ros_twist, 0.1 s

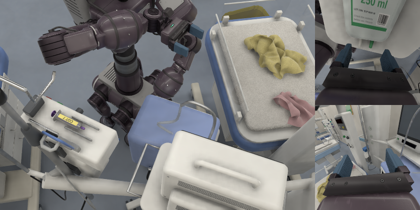R 533 -160 730, 100 1 0, 1 -100 0, 87. L 401 -216 49, -1 -1 -100, 38 -93 0, 76. Camera 829 -775 1507, -28 39 -88, 80 60 1

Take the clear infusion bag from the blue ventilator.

right_twist: {linear: {x: 0.000, y: 0.000, z: 0.000}, angular: {x: 0.00, y: 0.00, z: 0.00}}
right_gripper: {position: 0.087}
left_twist: {linear: {x: -0.014, y: 0.012, z: -0.075}, angular: {x: 0.00, y: 0.00, z: 0.00}}
left_gripper: {position: 0.076}
